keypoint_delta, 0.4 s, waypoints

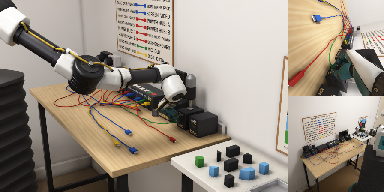R 110 552 1393, 45 83 33, -60 0 80, 0, tips 16 37 124, 18 58 125, 6 45 62, -10 43 56, -22 42 51. Base. Camera 600, -1 31 95, 100 3 0

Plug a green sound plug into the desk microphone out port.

R509500503500499506498499505t502526488i503472485m500500500r500500500l500500500 B500500500
